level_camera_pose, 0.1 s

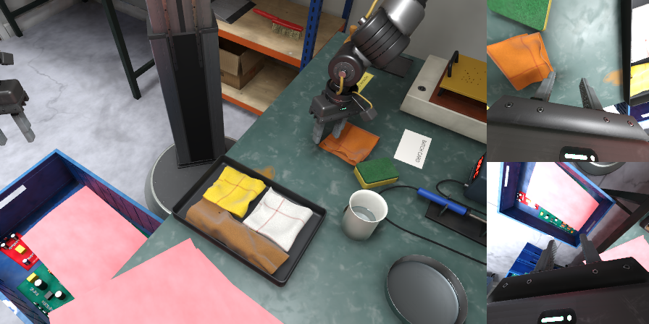R -474 531 477, 2 99 -10, 99 0 16, 45. L 210 641 582, -5 100 -5, -92 -6 -38, 48. Base. Camera 741, 0 79 61, 100 0 0
R382633369502599490599500516045 L553660395495600495408494462048 B500500500

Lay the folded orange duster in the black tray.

L559660401495600494413493451050
